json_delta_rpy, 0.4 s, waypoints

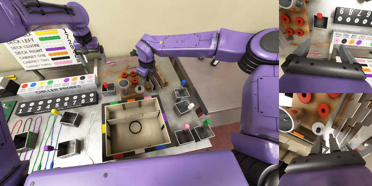R 501 -75 140, -1 0 -100, 75 -66 -1, 26. L 591 180 217, 0 0 -100, 0 100 0, 94. Base. Head -6 57. Camera 120 -7 621, 54 -5 -84, -10 -100 0

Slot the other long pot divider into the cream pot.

{"right": {"position": {"x": 113.9, "y": -52.3, "z": 1.7}, "rotation": {"roll": -0.2, "pitch": -0.3, "yaw": -30.1}}, "left": {"position": {"x": -0.1, "y": -0.1, "z": 0.1}}, "base": {"forward": 0.1, "left": 0.0, "turn_left": 0.0}, "head": {"pan": 0.0, "tilt": -0.1}}
